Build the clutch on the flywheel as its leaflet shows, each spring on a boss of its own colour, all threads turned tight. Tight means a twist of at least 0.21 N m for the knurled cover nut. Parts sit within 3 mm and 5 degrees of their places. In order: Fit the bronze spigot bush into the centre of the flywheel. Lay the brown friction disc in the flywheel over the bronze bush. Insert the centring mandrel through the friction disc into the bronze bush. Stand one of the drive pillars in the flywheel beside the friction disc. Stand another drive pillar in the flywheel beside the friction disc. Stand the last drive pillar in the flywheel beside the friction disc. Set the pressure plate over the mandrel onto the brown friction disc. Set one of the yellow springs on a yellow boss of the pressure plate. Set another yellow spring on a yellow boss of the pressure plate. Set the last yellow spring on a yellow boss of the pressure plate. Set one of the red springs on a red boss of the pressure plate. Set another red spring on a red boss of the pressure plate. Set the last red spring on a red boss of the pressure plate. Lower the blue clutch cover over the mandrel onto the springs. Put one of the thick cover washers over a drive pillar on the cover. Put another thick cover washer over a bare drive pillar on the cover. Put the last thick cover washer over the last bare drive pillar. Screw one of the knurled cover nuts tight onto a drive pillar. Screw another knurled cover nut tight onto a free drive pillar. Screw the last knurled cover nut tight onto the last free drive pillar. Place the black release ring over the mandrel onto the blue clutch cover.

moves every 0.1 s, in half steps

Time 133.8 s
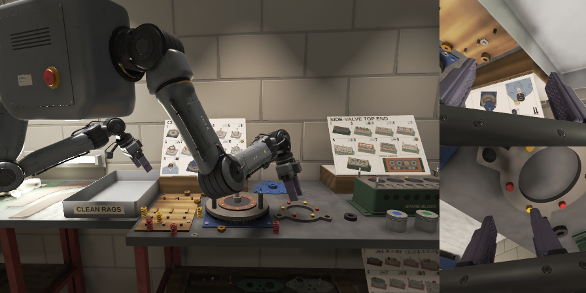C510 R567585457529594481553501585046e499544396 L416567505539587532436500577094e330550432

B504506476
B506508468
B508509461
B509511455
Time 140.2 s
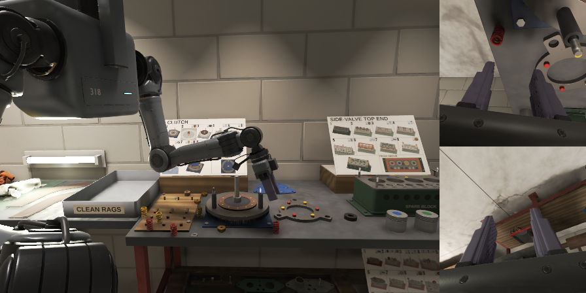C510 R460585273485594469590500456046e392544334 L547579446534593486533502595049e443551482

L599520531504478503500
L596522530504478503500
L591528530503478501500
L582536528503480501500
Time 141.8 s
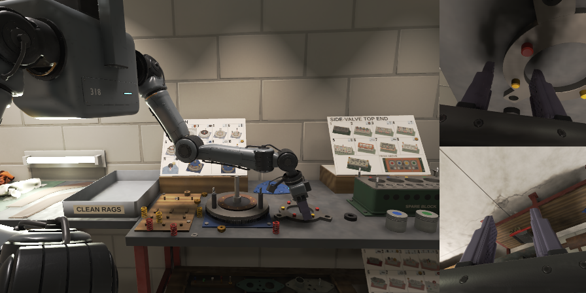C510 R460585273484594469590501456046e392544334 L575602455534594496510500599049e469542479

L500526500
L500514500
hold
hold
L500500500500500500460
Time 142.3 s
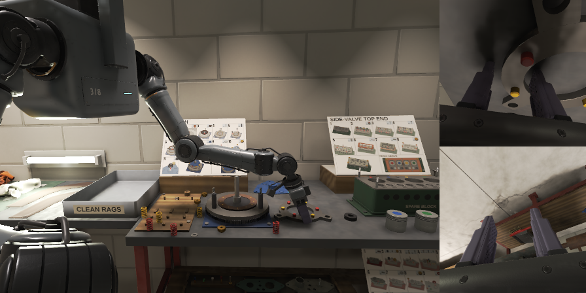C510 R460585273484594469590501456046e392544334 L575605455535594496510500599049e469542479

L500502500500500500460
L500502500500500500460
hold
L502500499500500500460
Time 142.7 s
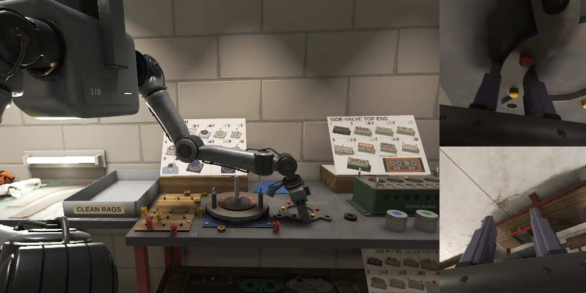C510 R460585274484594469590501456046e392544334 L575605455534594496509500600032e469542479

L502500499500500500468
hold
hold
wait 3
L501498479
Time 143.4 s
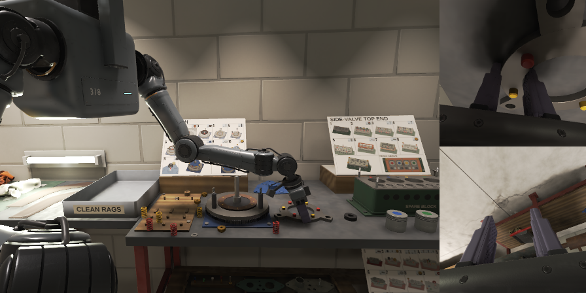C510 R460585274484594469590501456046e392544334 L575605455534594496509501600032e469541479

L500496458
L497496442
L497496437
L499496445
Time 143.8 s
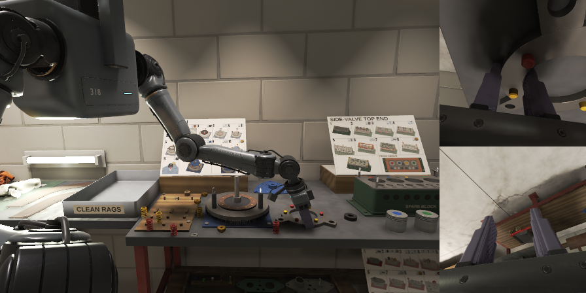C510 R460585274484594469590501456046e392544334 L574605445535594497509500600032e471540475

L499494456
L501494473
L502494486500502500500
hold
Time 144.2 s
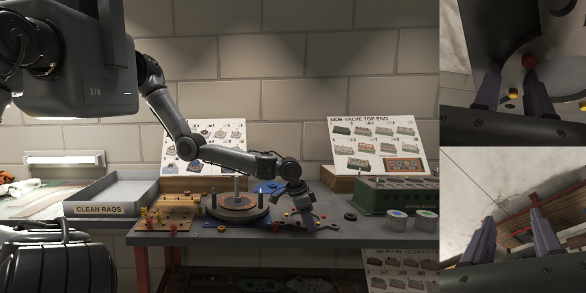C510 R460585274484594469590501456046e392544334 L574605440534594496510501600032e472539473

hold
L502496499502502499514
hold
L502498499
hold
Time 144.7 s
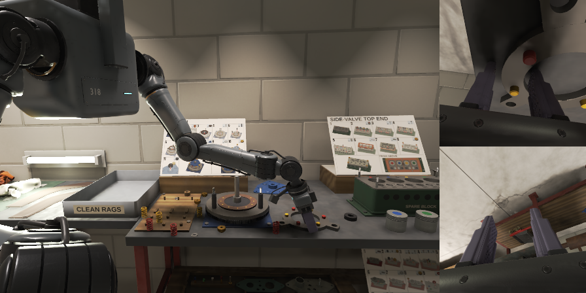C510 R460585273484594469590501456046e392544334 L574604440535594496510500599046e472539473

hold
hold
hold
hold
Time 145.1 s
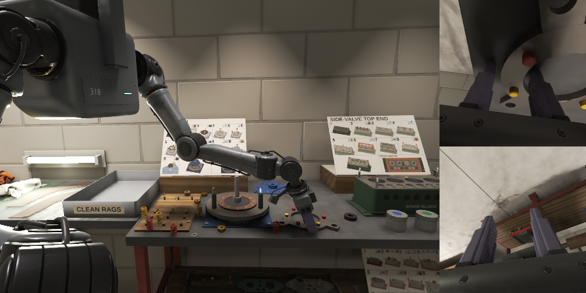C510 R460585273484594469590501456046e392544334 L574605440535594496511500599046e472539473

R517500516502492499500 L500480500
R537502536504482500500 L500460496500500500537
R559504554507474501500 L502442481499504498500
R571504566507468501500 L503434463497508495500
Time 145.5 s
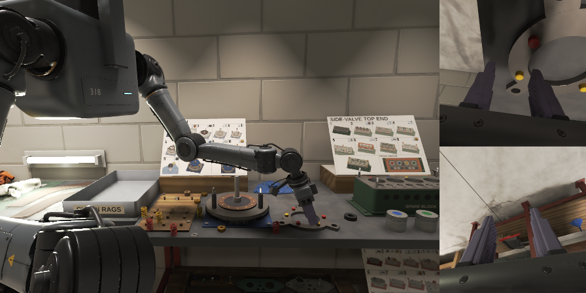C510 R469586282489595471595502470046e395545336 L574595437536593495513500599050e471539473

R575506571506466499500 L504444438497512493500
R576506572506464499500 L503460421498516490500
R579504573506464499500 L504468410497518488500
R579504573506464499500 L504474410497518488500
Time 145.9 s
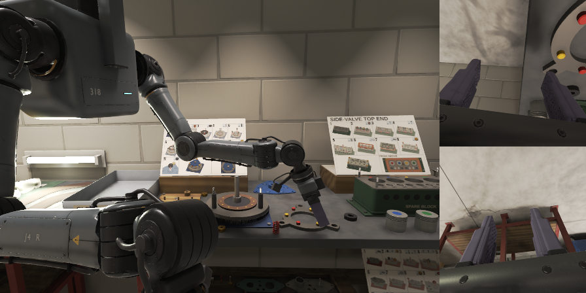C510 R487587299497596473600503498046e403547341 L575586419542590488525501597083e472537468

R579506573506462499500 L504478414497518488500
R577506574505462497500 L503480428498516490500
R577504574505464496500 L501486446498512492500
R577504574503464496500 L502490466499506494500
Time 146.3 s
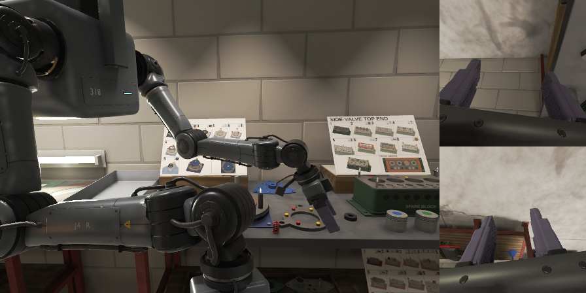C510 R504588315505597477596501526046e413548347 L576582405546587483535500594083e473534463

R577506574501464497500 L499496485
R577506574501464497500 L500498496500502500500
R579504573501462497500
R579504573501462497500 L500500500
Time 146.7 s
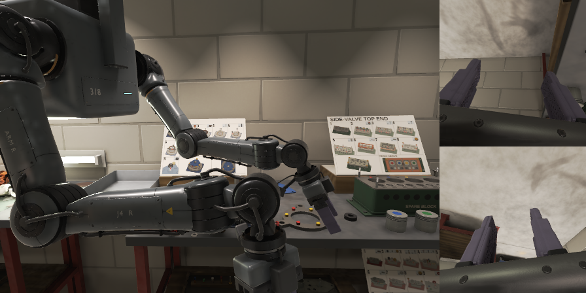C510 R522589332513597480585500553046e424546352 L576582404547587482536500593083e474534462

R577504574500464496500
R577504574499464494500
R576504572497464495500
R577504574496464495500
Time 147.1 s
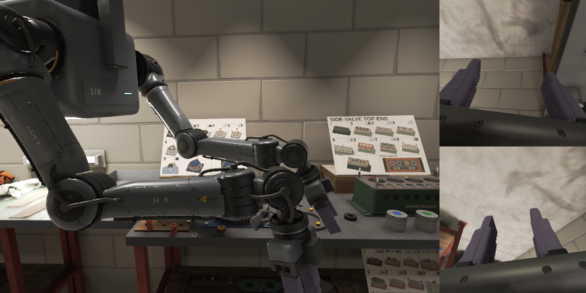C510 R539590348521596483567498574046e435542358 L575582404547587482536500593083e474534462

R577504574496464495500
R576504572497464495500
R573502570497466493500
R567502563495468494500
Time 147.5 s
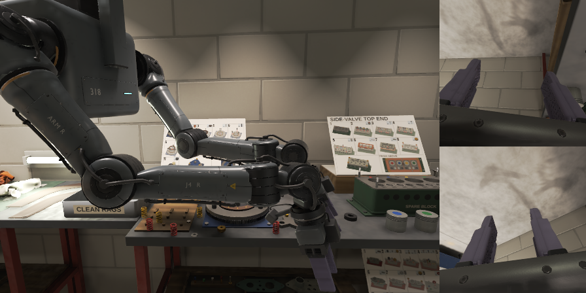C510 R555591364529595487545499589046e448535364 L576582404547587482536500593083e474534462

R551502547496476495500
R532500529496486497500
R513500514499494498500
hold
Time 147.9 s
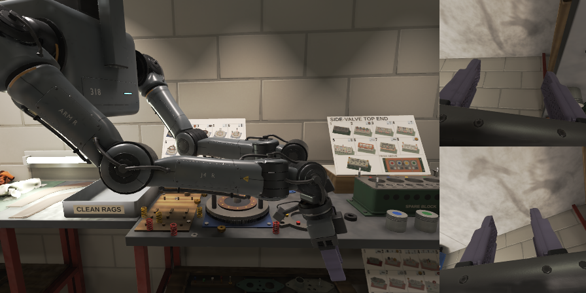C510 R562592370532594488536500593046e455529367 L576582404547587482536500593083e474534462

R500500500
hold
B500501501
B499509507
B497523519
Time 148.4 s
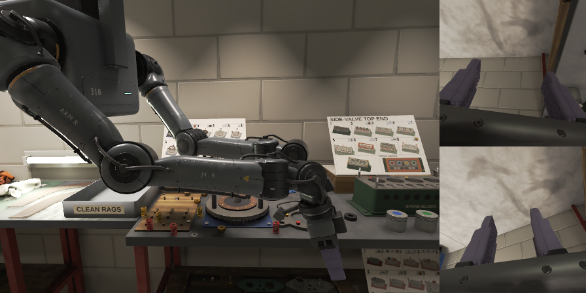C510 R562591371532594488535500594046e455529369 L576582405547587482535500594083e474534464

B495538532
B493549541
B493553544
B493551543
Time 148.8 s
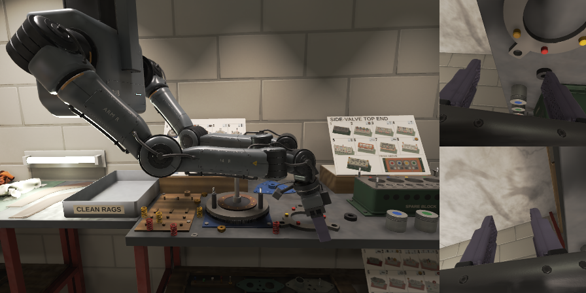C510 R571591412533594492524500597046e465529395 L580582447548587488524500597083e472534492

B494544537
B496532527
B498515514
hold
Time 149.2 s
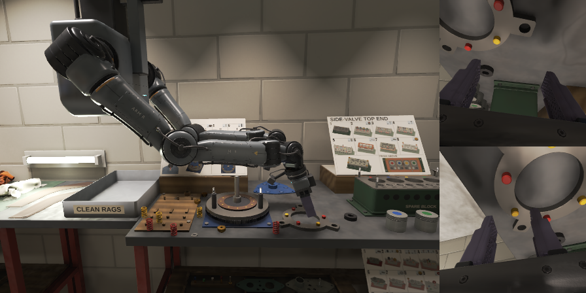C510 R573592443534594495516500599046e470529415 L580582479549587493515500599083e468534512

hold
hold
hold
hold
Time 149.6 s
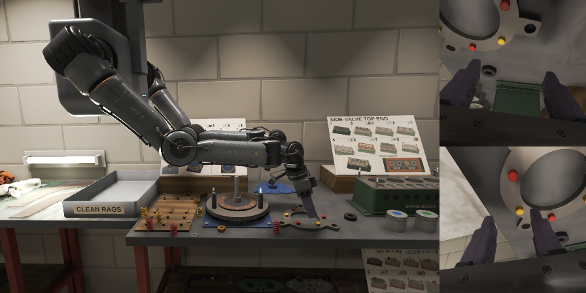C510 R573591440534594495516500599046e469529415 L580582476549587492515500599083e468534512

hold
hold
hold
R501502502 L500502500
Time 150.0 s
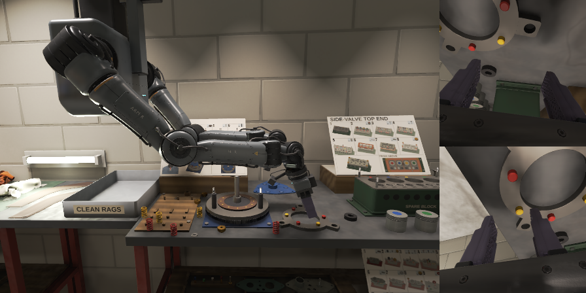C510 R573591440534594495516500599046e469529415 L580582476549587492516500599083e468534512

R501514502 L500518500
R501526502 L500536500
R501530502 L498552501
R501524502500498500500 L501558502
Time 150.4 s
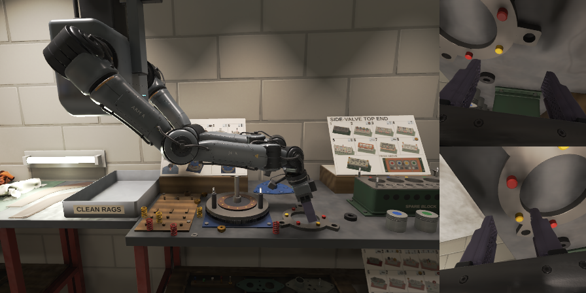C510 R574596440534594495516500599046e470528416 L580589476549587492516500599083e468533511

R500514500 L501548502
L500532500
L499516498
hold
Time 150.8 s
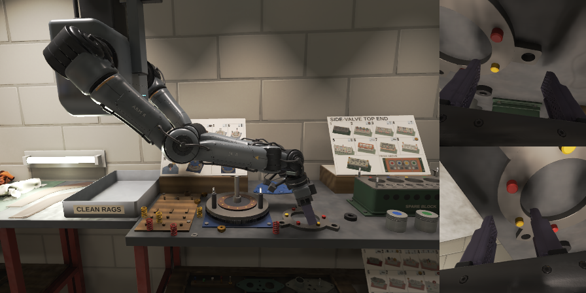C510 R574598440534594495515500599046e471528416 L580597476549587492515500599083e469532510

L500500500
hold
R500502500 L500504500
R500516500 L500516500
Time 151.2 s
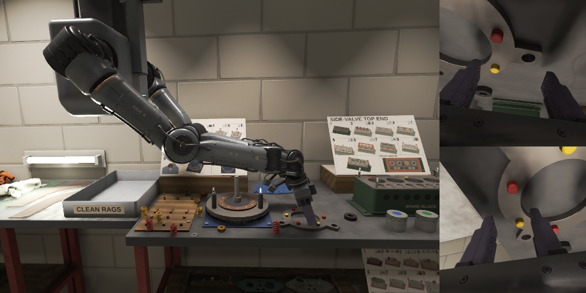C510 R574599440534594495515500599046e471528416 L580598476549587492516500599083e470532510

R502528499 L500530500
R500530500 L500532500499500498500
R500524500500500500460 L500524500499500498460
R500516500500500500460 L500514500500500500460
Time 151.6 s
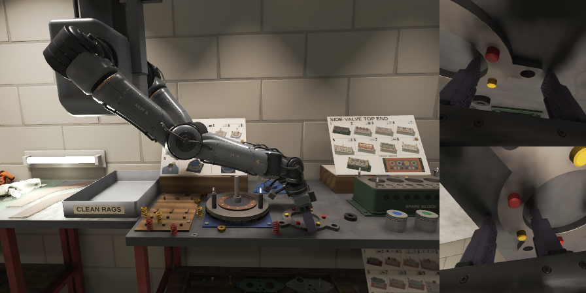C510 R574605440534594495515500599046e472526418 L580604476550586492516500599083e471531510

R500506500500500500460 L502506499500500500460
hold
R500500500500500500460
R502500499500502500490 L498500501500500500460
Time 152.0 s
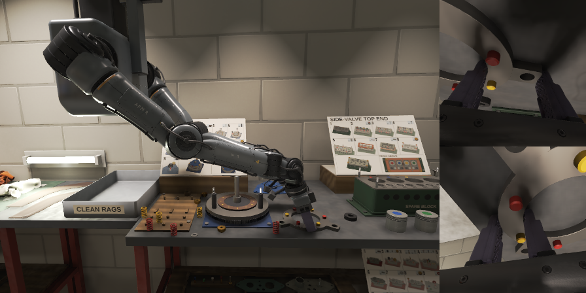C510 R574605440534594495513500599031e473525418 L580604476550586491517501599066e471530510

R502500499500504500490 L498502501500498500490
R502500499500504500490 L498502501503498501490
R502500499500504500490 L500502500503498501490
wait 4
R502496499 L500498500
R502488499e504486503 L500490500e501486497
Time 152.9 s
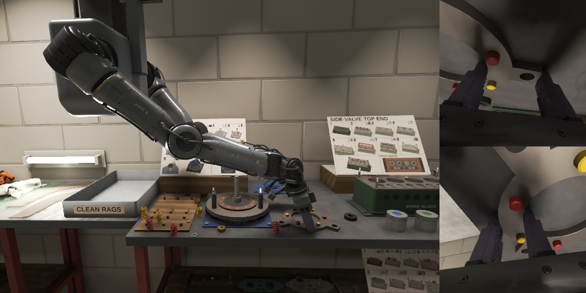C510 R573605440533594495513500599031e473526418 L580604476550586491517500599066e471531510

R502474499e504470503 L500476500e501472497
R506456499e501460502 L503458501e502462499
R509444500e498460501 L507446501e498460501
R506442499e497462499 L503442501e494464501
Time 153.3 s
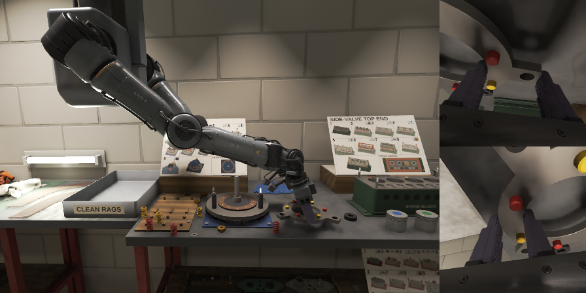C510 R573596440533594495513500599031e473518418 L580595476550586492517500599066e471524510

R504442498e494466496 L500446500e494466501
R504452498e497464499 L500456500e497462499
R504456500e501460502 L503460501e499462498
R504454500e500462500 L503458501e500462500
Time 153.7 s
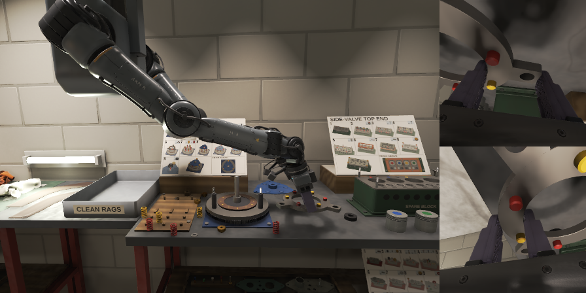C510 R573587440533594495513500599031e472510417 L580586476549586491517500599066e471515510

R504454498e500462500 L502458499e500460500
R504456498e501460502 L502460499e499460498
R504456500e501460502 L503460501e499460498
R504454500e499460503 L503458501e499462498
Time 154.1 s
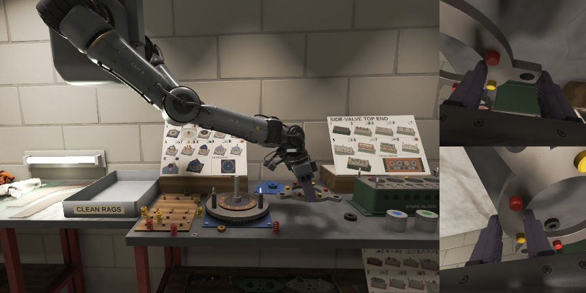C510 R573578440533594495513501599031e472501417 L580577476550586491517500599066e471506510

R504454500e498462501 L501458502e498462501
R504456500e498462501 L500458500e498462501
R504456498e500462500 L500460500e499462498
R504456498e500462500 L502460499e499460498
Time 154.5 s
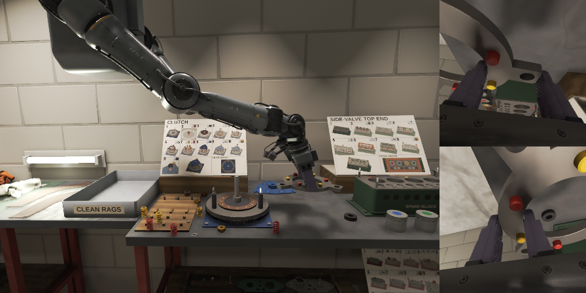C510 R573569440533594495513501599031e472493417 L580568476550586491517500599066e471498510

R504460500e501458502 L503466501e502458499
R504472500e503460505 L501476502e504462498
R503484501e504476505 L501488502e503478496
Re501494502 Le501494497
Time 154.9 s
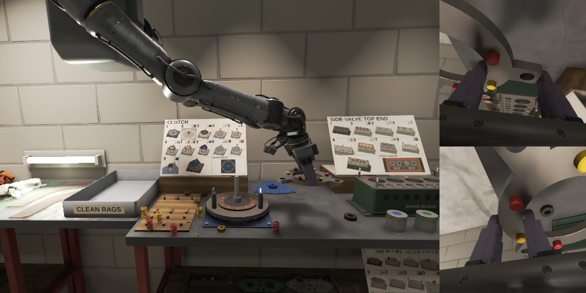C510 R573565440533594495514501599031e473484418 L580564476550586491517500599066e471490510

hold
R504492500
hold
R503492501 L499496503
R487490506 L481494507
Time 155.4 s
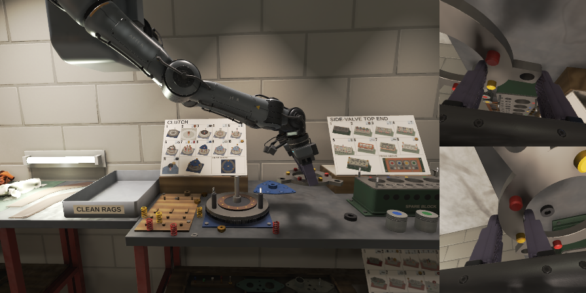C510 R573565440533594495513501599031e473485418 L580564476550586491517500599066e471490510

R466488512 L460492514500496500500
R442490518502502499500 L436494519500496500500
R431492524502502499500 L424494522502494499500
R428492525502502499500 L421494524
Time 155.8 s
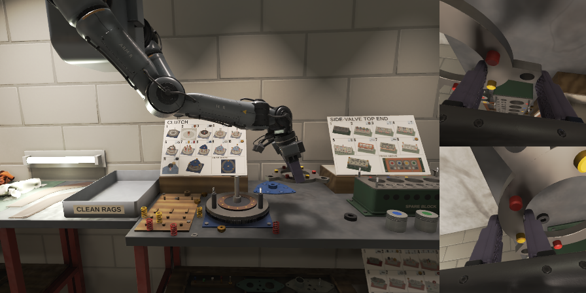C510 R562564444533594496511501599031e461496414 L567563480550586493514500599066e456502515

R429492527502502499500 L423494523500496500500
R431492526502502499500 L423494523500494500500
R431492526502502499500 L422494522
R429494527502502499500 L422496522501496502500
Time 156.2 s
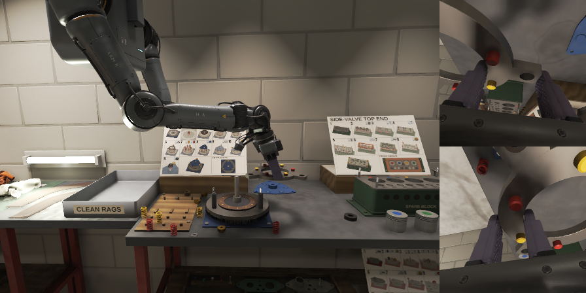C510 R545563450533594497508501600031e447505410 L550562486551586494511500599066e439510522

R430494529501502497500 L422496522501496502500
R430492529501502497500 L422494522500496500500
R430494529502502499500 L421496520500496500500
R430500529502502499500 L421500520501496502500
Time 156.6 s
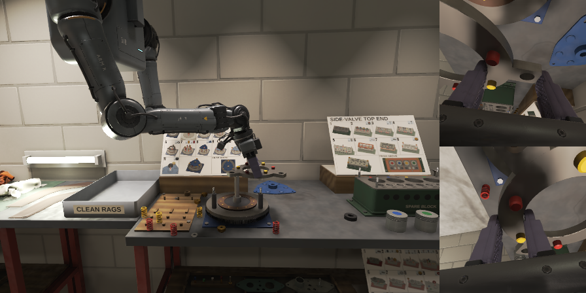C510 R529562455534594498505501600031e437509405 L533561491551586496508500600066e424513531

R432506530502502499500 L424508518501496502500
R447520523 L440522513500498500500
R464532517502504499500 L457534507
R482534513 L476536500500500500500
